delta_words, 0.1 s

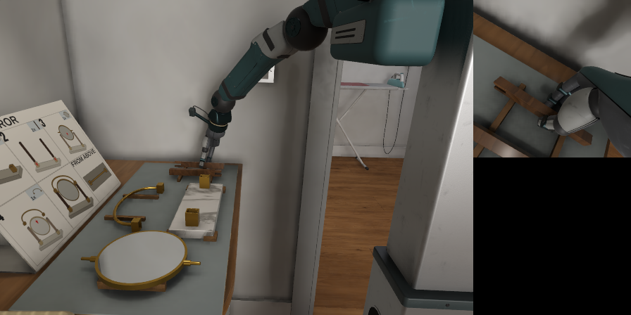R -111 380 1029, -30 88 -38, 4 41 91, 11, tips 15 33 125, 21 60 125, 4 60 126. Base. Camera 417, 1 33 95, 100 -2 0

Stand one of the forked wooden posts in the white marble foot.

R right 1 up 2 near 1 close 11t501517493i499490496m500495497
